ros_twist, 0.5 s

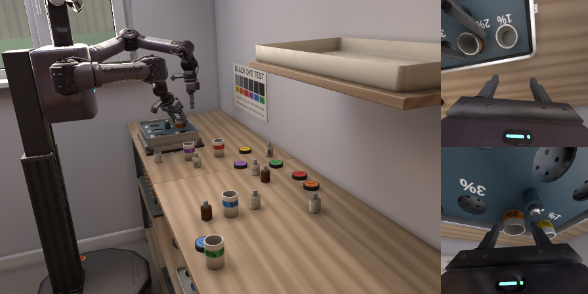R 500 203 99, 42 28 -87, -56 83 0, 68. L 585 299 147, 0 0 -100, 20 98 0, 68. Base. Camera 246 -1588 587, 23 91 -33, 96 -26 -6

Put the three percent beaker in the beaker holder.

right_twist: {linear: {x: 0.003, y: -0.144, z: 0.085}, angular: {x: -0.02, y: 0.04, z: -0.05}}
right_gripper: {position: 0.068}
left_twist: {linear: {x: 0.006, y: -0.071, z: -0.001}, angular: {x: -0.01, y: -0.06, z: -0.05}}
left_gripper: {position: 0.068}
cmd_vel: {linear: {x: 0.000, y: 0.000}, angular: {z: 0.000}}
